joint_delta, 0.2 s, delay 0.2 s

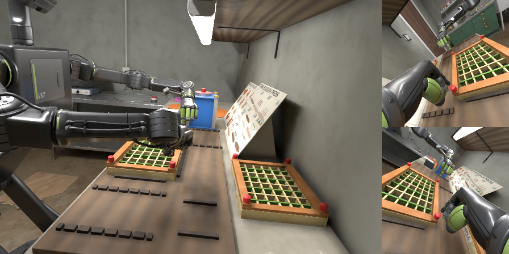R joints 76 40 -76 63 137 -66 -72, 572 -145 952, -1 42 -91, 17 90 41, 0, tips 21 44 80, 17 48 124, 6 44 74, -10 41 66, -22 39 60. L joints 76 42 -77 65 138 -64 -72, 570 149 952, 0 -41 -91, -18 89 -41, 0, tips 21 -44 81, 18 -48 125, 6 -44 75, -10 -40 66, -22 -38 60. Torso joints 397. Base. Camera 658 -793 1232, -6 96 -28, 99 8 7

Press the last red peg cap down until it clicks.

R488495502492498504489500t501501500i500500500m500499501r500500500l500500500 L487495503492499498486500t500500500i500501499m500500500r500500500l500500500
